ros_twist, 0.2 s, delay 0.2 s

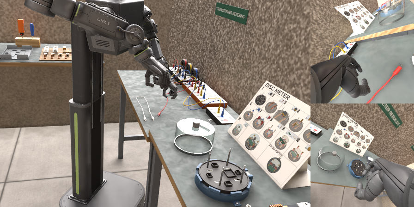R 396 -342 352, 0 0 -100, 98 17 0, 12, tips 14 22 91, 14 57 92, 5 37 62, -8 34 55, -18 33 50. L 275 241 69, 0 -23 -97, -99 14 -3, 12, tips 14 -23 90, 14 -57 91, 6 -37 62, -8 -34 55, -18 -33 50. Base. Camera 717 -1281 731, -30 87 -40, 93 36 8

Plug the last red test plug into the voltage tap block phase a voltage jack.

right_twist: {linear: {x: 0.000, y: 0.000, z: 0.000}, angular: {x: 0.00, y: 0.00, z: 0.00}}
right_gripper: {position: 0.012}
right_thumb: {thumb_x: 0.000, thumb_y: 0.000, thumb_z: 0.000}
right_index: {index_x: 0.000, index_y: 0.000, index_z: 0.000}
right_middle: {middle_x: 0.000, middle_y: 0.000, middle_z: 0.000}
right_ring: {ring_x: 0.000, ring_y: 0.000, ring_z: 0.000}
right_little: {little_x: 0.000, little_y: 0.000, little_z: 0.000}
left_twist: {linear: {x: -0.032, y: -0.112, z: -0.039}, angular: {x: -0.54, y: 0.04, z: 0.35}}
left_gripper: {position: 0.011}
left_thumb: {thumb_x: 0.000, thumb_y: 0.000, thumb_z: 0.000}
left_index: {index_x: 0.000, index_y: 0.000, index_z: 0.000}
left_middle: {middle_x: 0.000, middle_y: 0.000, middle_z: 0.000}
left_ring: {ring_x: 0.000, ring_y: 0.000, ring_z: 0.000}
left_little: {little_x: 0.000, little_y: 0.000, little_z: 0.000}
cmd_vel: {linear: {x: 0.000, y: 0.000}, angular: {z: 0.00}}
